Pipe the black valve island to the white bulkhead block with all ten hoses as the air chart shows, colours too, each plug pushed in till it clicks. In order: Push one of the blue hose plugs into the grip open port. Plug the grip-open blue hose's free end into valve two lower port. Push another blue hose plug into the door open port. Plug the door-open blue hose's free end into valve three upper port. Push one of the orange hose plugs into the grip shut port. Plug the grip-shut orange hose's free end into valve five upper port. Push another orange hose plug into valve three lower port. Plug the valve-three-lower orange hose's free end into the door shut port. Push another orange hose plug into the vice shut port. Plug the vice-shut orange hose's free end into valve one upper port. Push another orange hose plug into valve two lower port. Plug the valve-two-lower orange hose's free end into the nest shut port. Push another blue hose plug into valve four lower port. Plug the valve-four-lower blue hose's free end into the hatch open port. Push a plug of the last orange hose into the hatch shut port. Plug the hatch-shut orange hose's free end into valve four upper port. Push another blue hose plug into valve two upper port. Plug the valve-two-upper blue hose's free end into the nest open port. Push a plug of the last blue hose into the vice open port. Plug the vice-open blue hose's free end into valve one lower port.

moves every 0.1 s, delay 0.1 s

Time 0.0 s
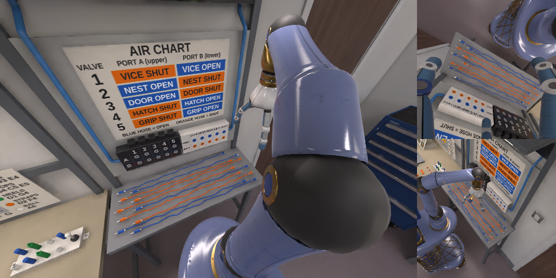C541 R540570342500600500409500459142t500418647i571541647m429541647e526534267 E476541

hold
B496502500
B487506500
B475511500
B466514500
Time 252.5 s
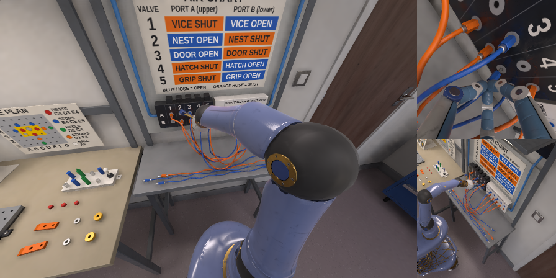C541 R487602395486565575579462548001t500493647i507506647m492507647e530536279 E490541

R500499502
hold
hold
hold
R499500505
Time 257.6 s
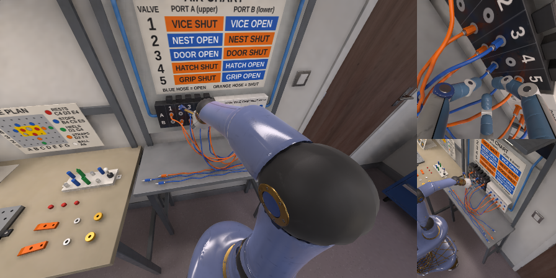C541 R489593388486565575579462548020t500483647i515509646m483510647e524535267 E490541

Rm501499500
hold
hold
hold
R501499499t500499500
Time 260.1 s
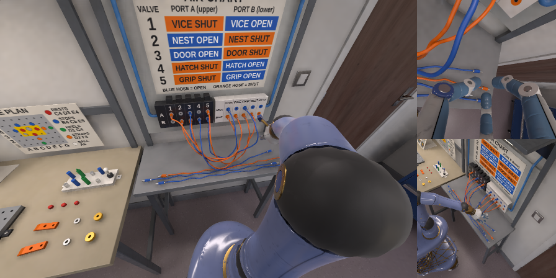C541 R579610378531570564594466492021t500482647i516509646m484509647e531534269 E490541

R539534510499512500500
R534538512499512500500
R526542514499513499500
R518545516498514499500e515515546
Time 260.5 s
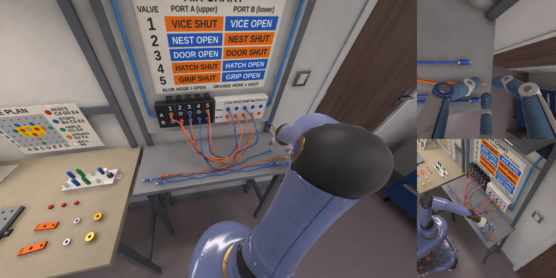C541 R594626382542571556591466476021t500482647i516509646m484509647e542538285 E490541

R503546517498515500500e509517547
R489544516499516500500e503518544
R472529512500511499500
R463512506500505499500
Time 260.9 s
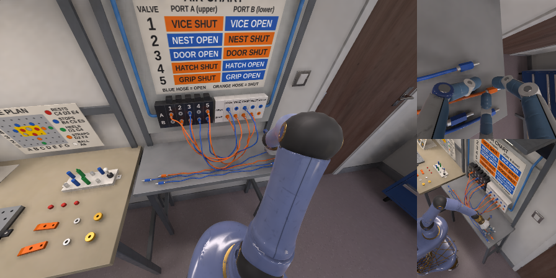C541 R592643388552573546584466459021t500482647i516509646m484509647e544544301 E490541

R465501501
R474500500
R485500501
hold
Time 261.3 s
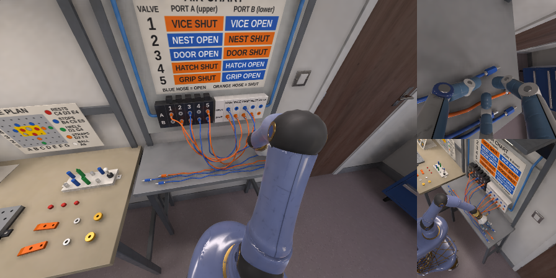C541 R581644389552572545584465458021t500482647i516509646m484509647e540543301 E490541

hold
hold
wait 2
R503502504500501500500t500501500i499500500m501500500
R506504508
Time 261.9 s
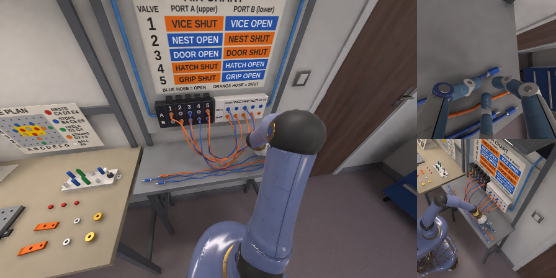C541 R580644389552572545584466458021t500482647i516509646m484509647e540544302 E490541

R509506511
R509508511m501500500
R507511509500501500500e492508515
R504511505e477507516
